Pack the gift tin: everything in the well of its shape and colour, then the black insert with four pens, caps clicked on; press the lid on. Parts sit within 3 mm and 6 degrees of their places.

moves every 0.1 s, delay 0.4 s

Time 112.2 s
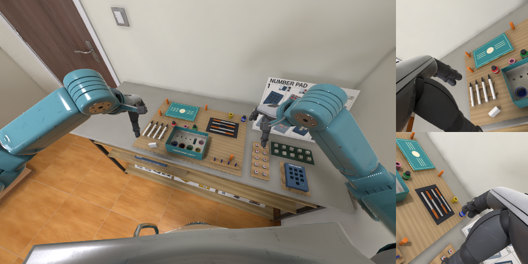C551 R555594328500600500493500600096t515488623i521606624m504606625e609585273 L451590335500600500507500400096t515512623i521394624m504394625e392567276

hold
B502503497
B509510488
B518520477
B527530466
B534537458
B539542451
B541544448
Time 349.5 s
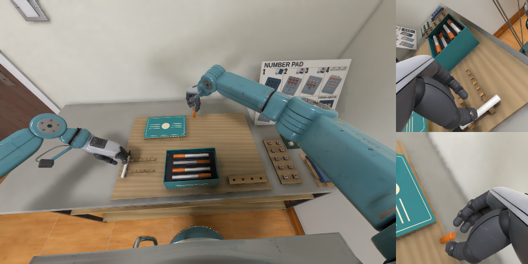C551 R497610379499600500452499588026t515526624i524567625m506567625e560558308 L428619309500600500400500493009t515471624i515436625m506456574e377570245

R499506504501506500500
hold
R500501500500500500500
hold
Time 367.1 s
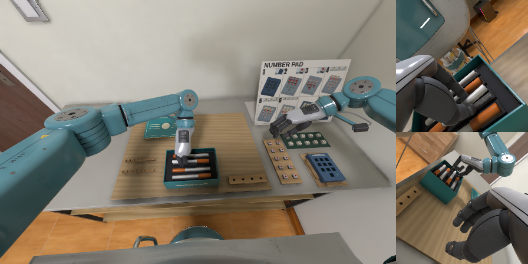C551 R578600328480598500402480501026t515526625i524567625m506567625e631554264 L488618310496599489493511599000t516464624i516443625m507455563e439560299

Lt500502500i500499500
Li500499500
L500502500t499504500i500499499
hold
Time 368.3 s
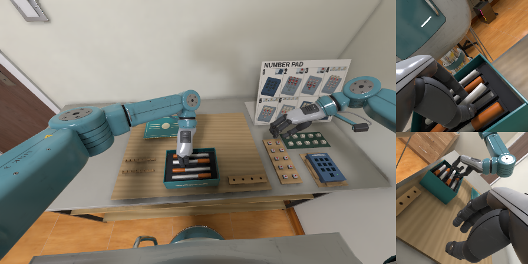C551 R578599328480598500402480501026t515526625i524567625m506567625e631554264 L489618310494599489493510599003t517465623i516440625m507455563e440560299

Rt503501500i500504500m500501500
Rt525513498i502523501m500511503
Rt546532486i502544495m500532504 Lt499501501
Rt548550470i502562479m499564493
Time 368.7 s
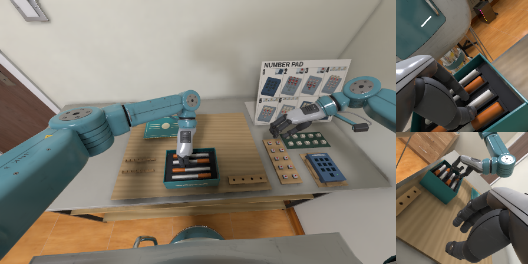C551 R578600328480598500402480501026t515526625i524567625m506567625e631554264 L489618310494599489493510599006t516469624i516440625m507455563e440560299

Rt525559457i501555470m498572476
Rt498551460i500533477m498547479 Lt500501500
Rm499520486
Rt492512490i500500501m500507493
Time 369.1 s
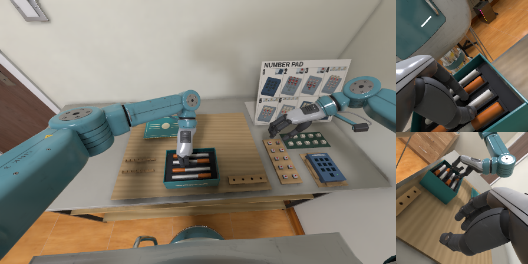C551 R578600328480598500402480501034t550544620i526598625m506588630e631554264 L489618310494599489493510599006t516468624i515438625m507455565e440560299

Rt494499504i501492508m500484511
Rt493490513i502483514m500428516
Rt485483517i503481515m501395482
Rt479482514i502478514m501414446
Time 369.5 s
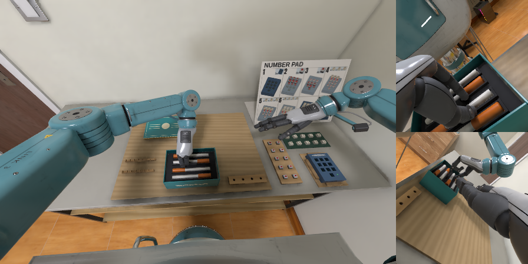C551 R578600328480598500402480501028t560601575i526642599m505647608e631554264 L489618310494599489493510599006t516468624i515438625m507455565e440560299

Rt480486508m501459445 Lt500501500
Rt489492503i500489505
Rt496497501m500499493
Rt499497500m500501494
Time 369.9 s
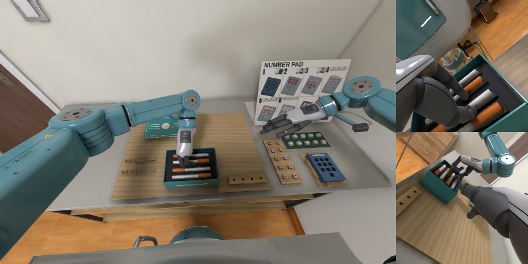C551 R578600328480598500402480501000t549590590i529624614m505559612e631554264 L489618310494599489493510599006t516468624i515438625m507455565e440560299

R495500503500501499500 L500497500
R485500508500502498500 L500490500
R473500515499504498500e491505517 L500484500t500499500m500500502
R462500522499507497500 L499483500t500499500m500501505e497489504
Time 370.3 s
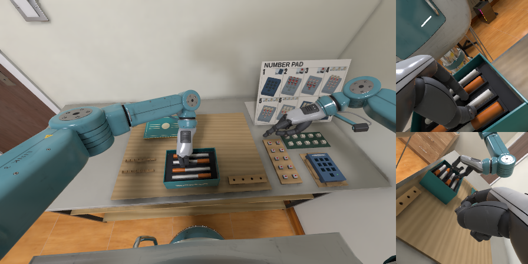C551 R578600328480598500402480501000t533580594i529611621m505539568e631554264 L489618310494599489493510599006t516468624i515438625m507455565e440560299

R455500526499509496500 L498487502499498500500t500506500i500494500m500500504e496488503
R451499527499509496500 L496493504499494500500t500512500i500488500m500501506
R451499527499509496500 L493498507500490501500t500517500i500483500m500501505
R451500528499509496500 L490500511500485501500
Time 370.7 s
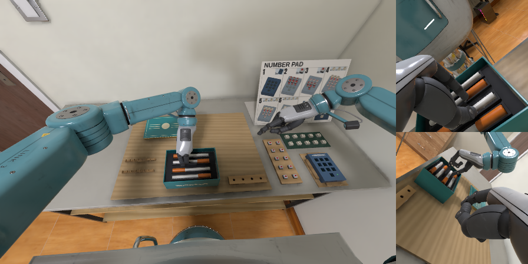C551 R570599333482598500402482505000t533578594i529610621m505540564e627556271 L489613310494599489493510599006t516468624i515438625m507455566e438557300

R451500528499509496500 L488501513500482501500
R451500527499509496500 L487501514500481501500m500500501
R451502527499510496500 L487500514501481501500
R453508527498510496500e458497528 L487500513501481501500
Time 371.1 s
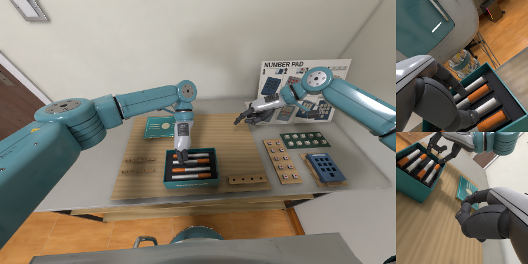C551 R549599344489599500402489518000t533578594i529610621m505540564e615560285 L487611312495599488482510598025t515481624i515425625m507457573e434555300

R456518526498510496500 L487500513500481501500
R460529523498510496500 L487500514500481501500
R464536521498509496500 L487500514500480501500e481497495
R467538519499509496500 L487500513500480500500
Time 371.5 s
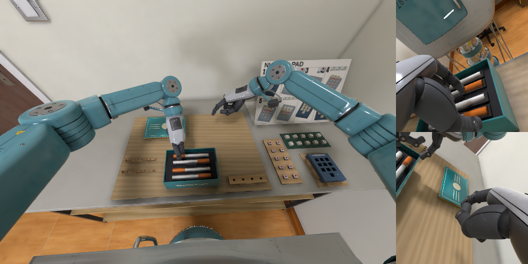C551 R529600355495600498405496532000t533578594i529610621m505540564e598560298 L481611318496599488455509589032t515485624i515420625m507457574e426556298

R472535516499508497500 L486500513500481500500
R480528512499505498500 L487500513500481501500
R489519507500503499500 L487499514500481501500
R496510503 L487500514500481501500
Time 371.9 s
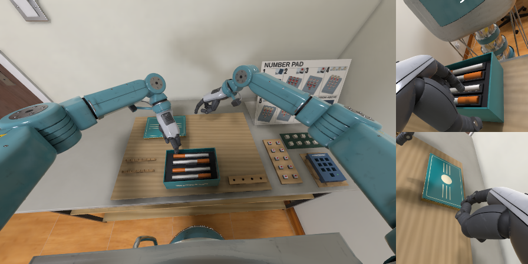C551 R512612365500600494410503544000t533578594i529610621m505540564e578563305 L476611324499599487431509572032t515485624i515420625m507457574e419555296

L487501513500481501500
R500501500 L487500513500481501500
L487500513500481501500e485496493
L487500514499481501500
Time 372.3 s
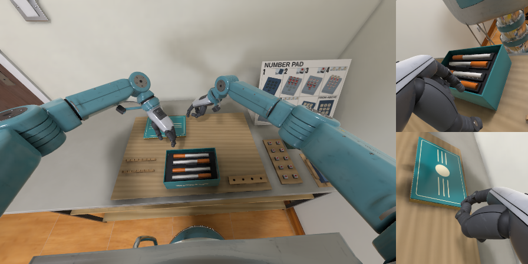C551 R505622369502600493414506550000t533578594i529610621m505540564e567564305 L470611330501599486414508550032t515485624i515420625m507457574e412556293

L487500514499481500500
L487500514500481500500
L487500513500480501500
L487500513499480501500
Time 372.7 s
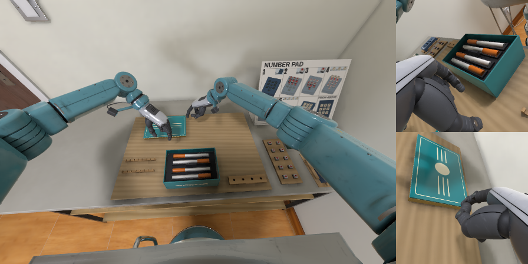C551 R504623369502600493414505550000t533578594i529610621m505540564e567565305 L464611335504599486403507524032t515485624i515420625m507457574e406555290

L487500513499481500500
L487500514500481500500
L487500513500481501500e488494493
L487500513499481501500
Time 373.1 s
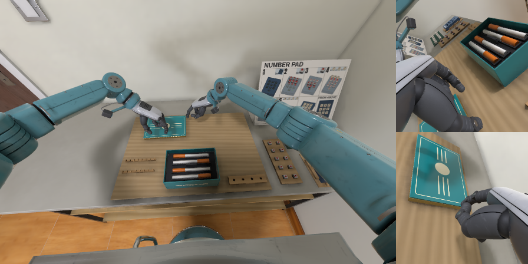C551 R504623369502600493414505550000t533578594i529610621m505540564e567565305 L459611341507599487400506495032t515485624i515420625m507457574e400555287

L487500514499481500500
L487500513499481500500
L487500513499481500500
L487500513500481500500
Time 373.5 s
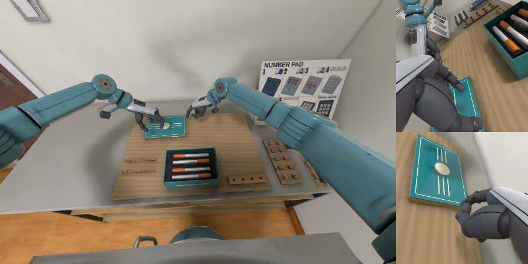C551 R504623369502600493414505550000t533578594i529610621m505540564e567565305 L453611347509599488406505467032t515485624i515420625m507457574e396553284

L487500513500480500500
L487500513499481500500
L487500514499481500500e496492498
L487500514499481500500e496491498
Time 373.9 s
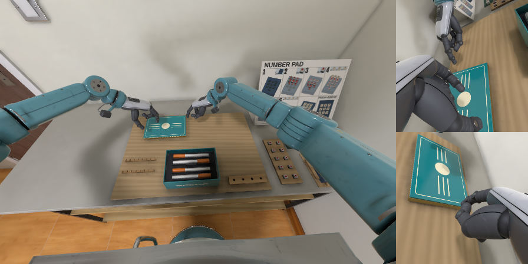C551 R504622369502600493414505550000t533578594i529610621m505540564e567565305 L448611353513599489419504442032t515485624i515420625m507457574e393552281

L487501513500481500500e497493499
L488504511500481500500e498495499
L489507510499480499500e499496500
L490511510499480499500
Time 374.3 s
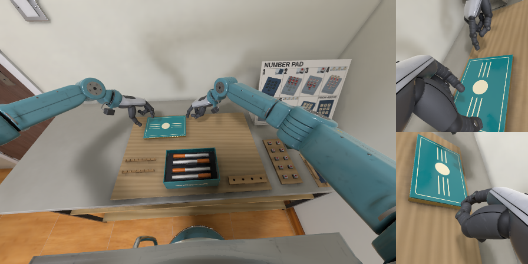C551 R504622369502600493414505550000t533578594i529610621m505540564e567565305 L442611358516598492439503421032t515485624i515420625m507457574e391549280

L491513510499481500500
L491513509500481500500
L491513509500481499500
L492512509500481499500
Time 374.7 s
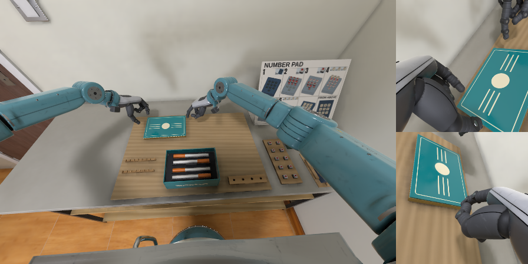C551 R504623369502600493414505550000t533578594i529610621m505540564e567565305 L437613363518598495464502407032t515485624i515420625m507457574e391548280

L492512508499483500500
L494511505499488500500
L497508503500492500500
L498504502
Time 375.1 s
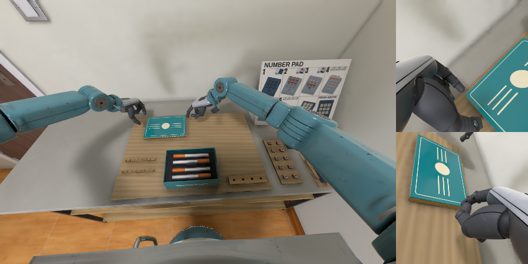C551 R504622369502600493414505550000t533578594i529610621m505540564e567565305 L434618367520598500490502400032t515485624i515420625m507457574e392549281

hold
L500500500
hold
R500505500 L500505500
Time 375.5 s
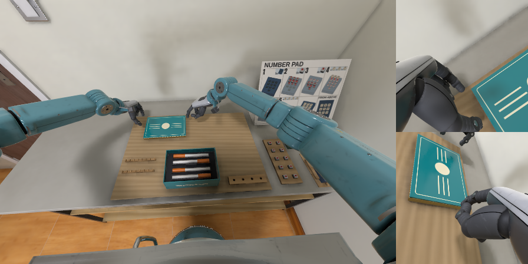C551 R504622369502600493414505550000t533578594i529610621m505540564e567565305 L432622369520598503507501400032t515485624i515420625m507457574e394551282

R500514500 L500514500
R499520499499501499500 L501520500e506507503
R497520500 L503520500
R495515500500500500500 L505514500
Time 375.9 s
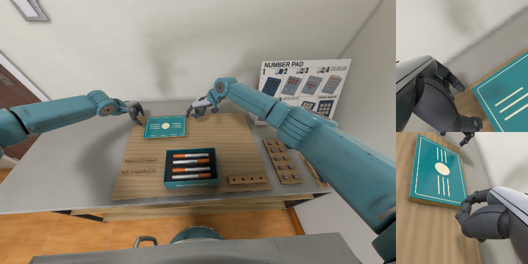C551 R504623369502600493414505550000t533578594i529610621m505540564e567565305 L431623370520598503507501400032t515485624i515420625m507457574e394551282

R494508499 L506507500
R494502499 L507502500
R496499500
R497500500 L503500500500501499500
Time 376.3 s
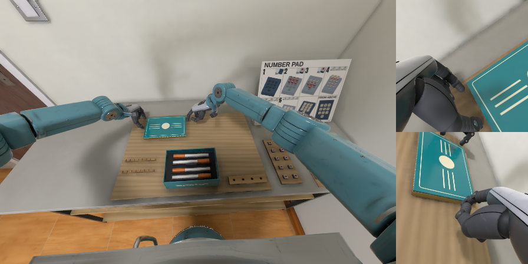C551 R504630369503600492414507551000t533578594i529610621m505540564e563568304 L432630370520598503507501400032t515485624i515420625m507457574e396555284

Ri501503499
Lt502501501i501501501
Ri501504499
R499496498i501505498 L503496499
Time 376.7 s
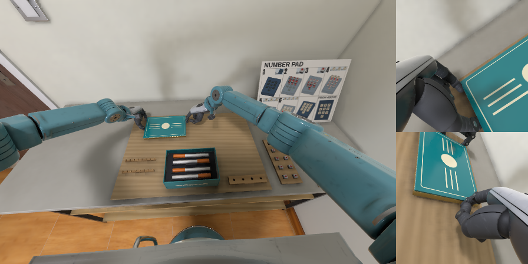C551 R502631369503600493414506551000t533578594i528607622m505540564e561568304 L434631370519598503507501400032t514485624i515420625m507457574e397555284

R500487497i502506498 L505487497
R503478493 L507479493
R507476484i503507497 L512477485t502500500
R511478477i503507497e539494498 L516478478
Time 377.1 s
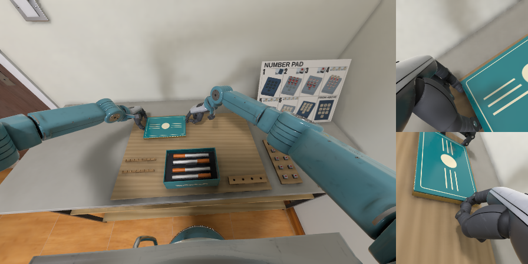C551 R502631369503600493414506551000t533578594i528607623m505540564e562568304 L433631370520598503507501400032t514486625i514421626m507457574e397555284

R513479474i503508497 L518479475
R513479473 L518480474
R513480473i503508497 L518480474t503500500i502501500e490490492
R513482473i503508496 L519481474e492490493
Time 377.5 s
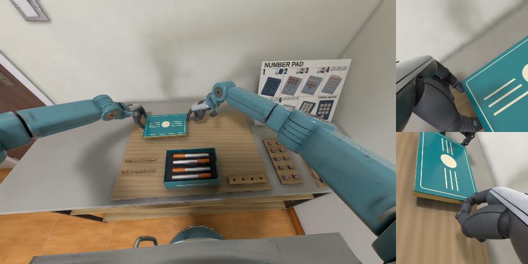C551 R505623364503600493414506551000t533578594i528607622m505540564e574566304 L436623365520598503507502400032t514486625i515421626m507457574e392551280

R514484472 L520485473i502500499e493493494
R514488471 L520488471
R515493470i504509496 L521493470
R515495469 L521496470
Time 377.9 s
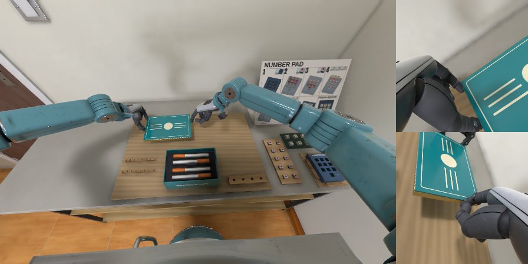C551 R512615354503600493415506552000t533578594i528609622m505540564e589564301 L443615355520598503507502400032t514486625i515421626m507457574e387547276

R516498469i504509496 L521499469
R515499469i504509496 L522499469
R515499469i504509496 L522499469i501501501
R515499469 L522500469t504500499e503503503
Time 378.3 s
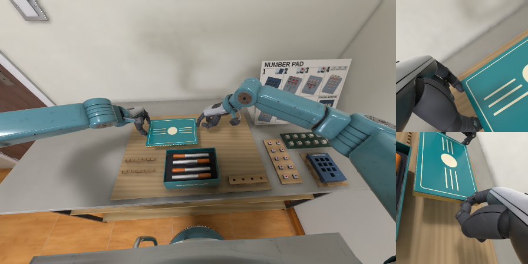C551 R519611342503600493415506552000t533578594i528608622m505540564e601563295 L450611343520598503507502400032t515486625i515420625m507457574e385547274

R516499468i504510495 L522500469
R516499468 L522499469
R515499469 L521499469
R513499471 L520499471
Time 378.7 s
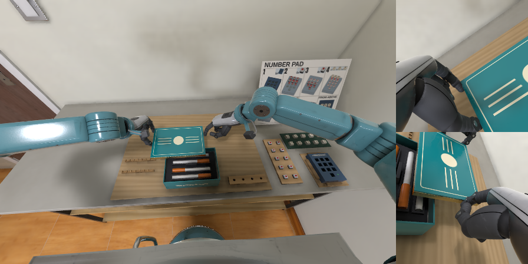C551 R527611329503600493415506552000t533578594i529609622m505540564e612563287 L457611330520598503507502400032t514486625i515420625m507457574e385549273

R511500475 L518500475t504500501
R507500482 L514501482
R502499491
R498499497
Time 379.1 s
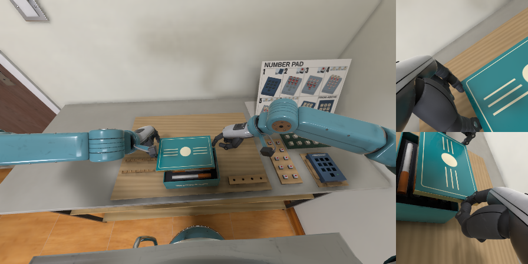C551 R534611317503600493415506552000t533578594i529609621m505540564e621560278 L465611318520598503507502400032t515486624i515421626m507457574e387552275

R497499499 L503499499
hold
R497500499 L503500499t504499500
R498503498 L504503500499502500500e502498503
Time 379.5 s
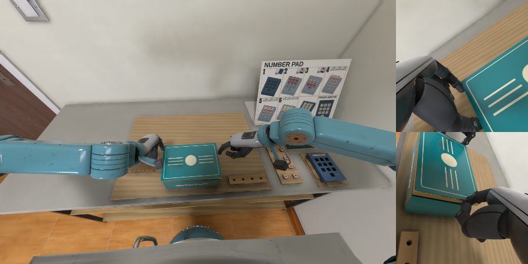C551 R538611311503600493415507552000t533578594i529609621m505540564e624559275 L469611312520598503507501400032t515486624i515421626m507457574e389554276

R498505497499500501500i504510496 L504506500e502499503
hold
Ri504511495
hold
hold
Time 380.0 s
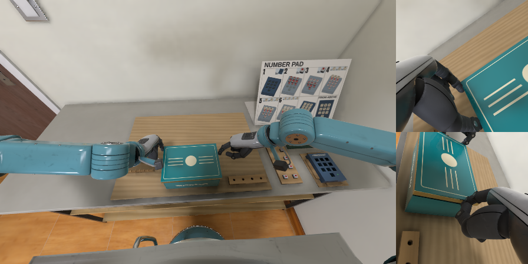C551 R538613310503600492415507552000t533578594i529609621m505540564e624560274 L469612312519598502506501400032t515486624i515421626m507457574e389554277

R497501499 L504501499
R497503499 L504503499t505500501
R497504499i505510495 L504504499
R497505499 L503504499
R497505499 L503505500t505499500
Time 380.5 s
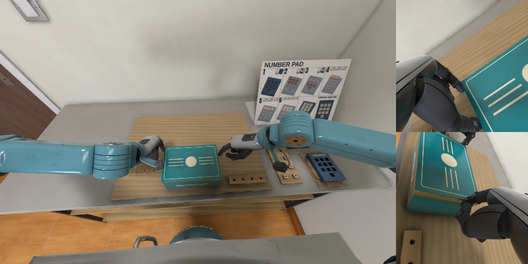C551 R538613310503600492415507552000t533578594i528610621m505540564e624560274 L469613312519598502506501400032t515486624i515421626m507457574e389554277

R497505499 L503506500
R497504499 L504504499i502501499
R496501499
Lt505500499
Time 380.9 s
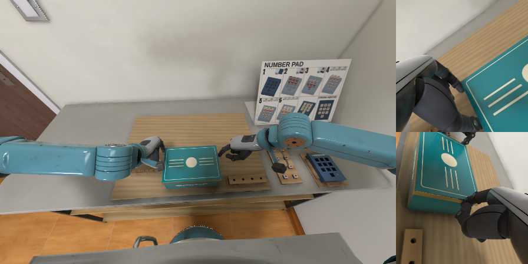C551 R538616310503600491415507552000t533578594i529610621m505540564e624561274 L469615312519598502506501400032t515486625i515421626m507457574e389555277

hold
R497500499 L503500499
R500500499 L500500499i502501501
R503499499 L497500499i501501501
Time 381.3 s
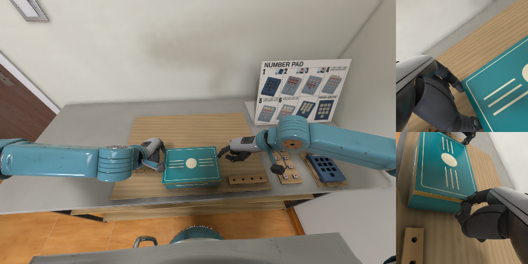C551 R538617310503600492415507552000t533578594i529610621m505540564e624561273 L469617312519598502506500400032t515486624i515421624m507457574e389556277

R505499500i504508496 L495499499
R506498500 L494498499t502499501
R506491500i501504498e505490497 L495489499i499500500
R506485500i500501499 L499481499500501500500t497500500i499499500
R507483500i497493503 L513481498500505503500t496500500
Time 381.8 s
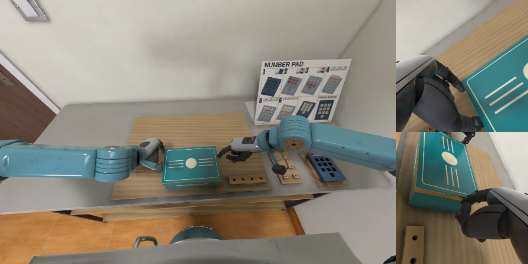C551 R540617310503600491415507552000t533578594i532616619m505540564e625561272 L468616312520598502505501400032t518486624i516421625m507457574e388556275

R506484501500499500500i496491504 L529488496500509506500e526494529
R505487504501497501500 L543494495501512508500e542497539
R504490505502494503500 L550498494501514509500e552501539
R504488507503490504500 L550499493501514509500e555500534
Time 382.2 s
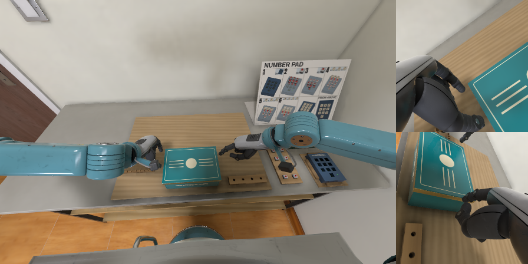C551 R542612310503600492415506552000t533578594i532617618m505540564e627557271 L469611311518598501502501400031t517485624i515421625m507457574e388553276

R505485510504487505500 L545500494501512508500
R505484512504485506500 L530506496500508506500
R505485513504485507500 L516511498500504503500
R506488514504485507500 L505512499
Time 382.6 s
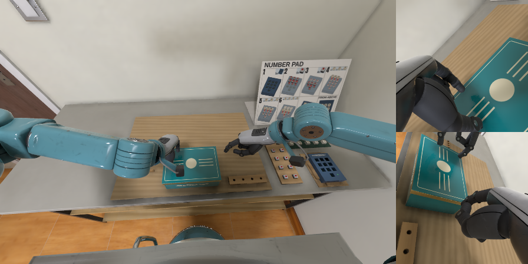C551 R544607312500600495410502544000t533578594i529610621m505540564e628554270 L488609309506600500483501401031t515485624i515421625m507457574e408552292

R507493516503485507500 L501510500
R508497518503485506500 L500510500
R507500518503486506500 L500511500
R506501515502489505500 L499514499
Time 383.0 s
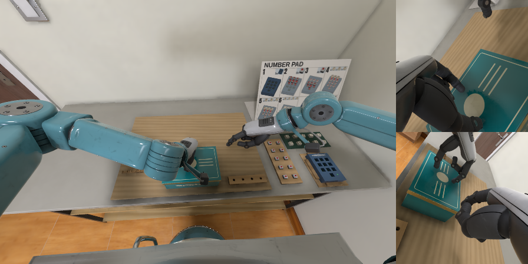C551 R546600318491600499403491523000t533578594i529610621m505540564e629552269 L496613308500600500475500403031t515485624i515421625m507457574e418554296

R504501510501493504500 L499517499
R503500506 Li501498500
R501501503500499500500
Li501497501
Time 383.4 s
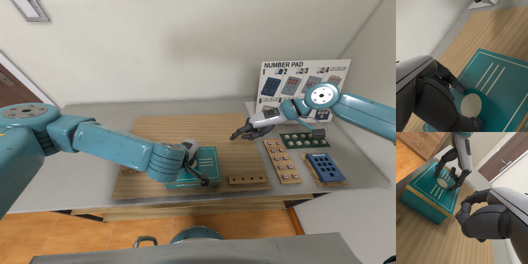C551 R548600325482598500402482503000t533578594i529610621m505540564e626555273 L497614308501600500475501403032t515487624i515422625m507457574e418555296

L498517499t501498501
hold
Lt502497501i502496501
R501500502
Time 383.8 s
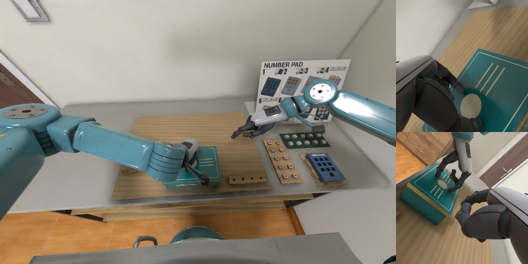C551 R549600326480598500402480500000t533578594i529610621m505540564e626556274 L497614309501600500476500403032t514487624i514423625m507457574e418556296

R501500503 Li502495501
Lt502497500
R500501502
Lt502496500i502494501
hold
L499513499
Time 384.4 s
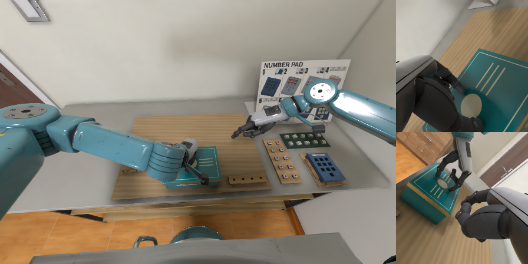C551 R549599327480598500402480500000t533578594i529610621m505540564e626556274 L497614309501600500476500403032t515487624i515422625m507457574e418555296

L499506499e501499501
L499498499i501494501
L500492500
L497486501500503500500t499501500i499498500
L492485501501506500500t499502500i499503499
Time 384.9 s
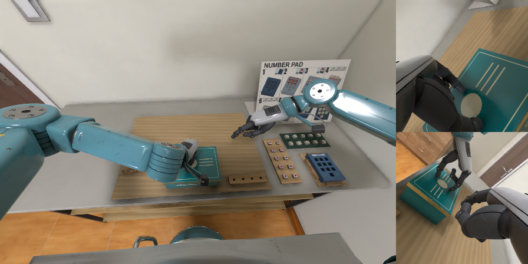C551 R549600327480598500402480500000t533578594i529610621m505540564e626556274 L496613308501600500476501403031t515486624i516421626m507457574e418555296

L485484503502510499500i499504499
L480480505502514499500t499502500i499504499
L476479507502517499500
L474483511502518499500i500501500e456479475
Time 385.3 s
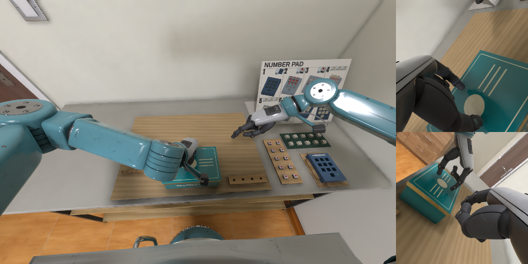C551 R549599327480598500402480500000t533578594i529610621m505540564e625555274 L495609308500600500473500404032t516484624i516416626m507457574e415551296

L473490516502518498500e460481472
L473496521502518498500
L472500523502518498500
L472501523502518498500
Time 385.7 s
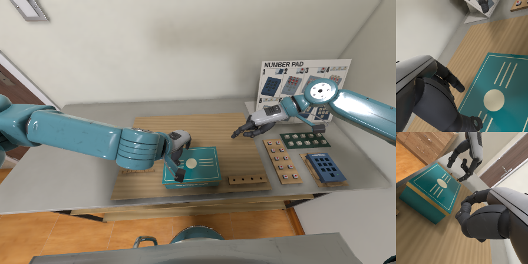C551 R549599327480598500402480500000t533578594i529610621m505540564e626556274 L487601310502600503453504412032t515486624i515421625m507457574e399543288

L471501520502518498500
L468500516502518497500
L466500513502518497500
L466500511502517498500
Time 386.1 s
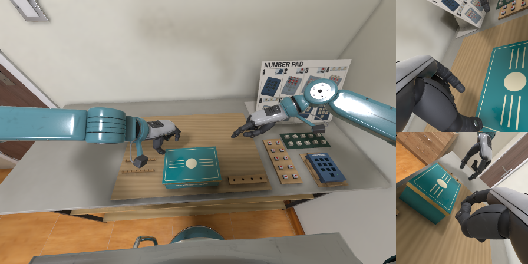C551 R549600327480598500402480500000t533578594i529610621m505540564e626556274 L475600319506600505432508427032t515486624i515421625m507457574e386537276

L467500507502517498500e489514484
L468500501501518497500
L469500495501518497500
L472500487501518497500
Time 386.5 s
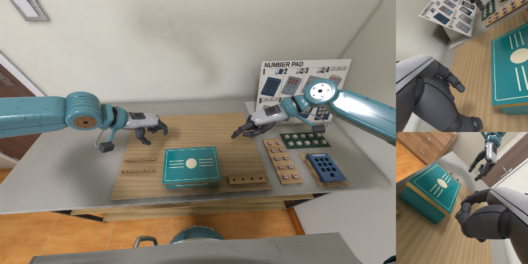C551 R549600327480598500402480500000t533578594i529610621m505540564e626556274 L461600326511599506416513448032t515486624i515421625m507457574e380534268

L477501482501516497500
L483500484500512498500
L489500489500508499500
L495501495500504500500
